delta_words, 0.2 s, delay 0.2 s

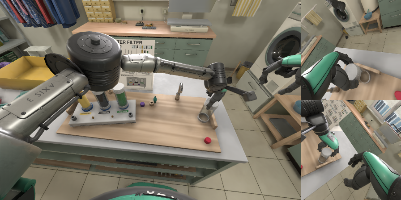R 428 263 309, -1 100 2, -39 -2 92, 44, tips 15 17 124, 24 76 125, 7 76 126, -10 40 66, -21 39 60. L 286 403 350, 0 100 0, -73 0 -68, 52, tips 15 -11 124, 24 -78 126, 6 -79 125, -10 -40 65, -21 -39 59. Base. Head 7 45. Camera 1394, 0 73 68, 100 1 0

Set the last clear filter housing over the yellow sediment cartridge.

R right 0 open 1t500499500m500500500r500500500l500499500 L up 9 close 17t501476496i499513498m500512498r500500496l501500497 B500500500
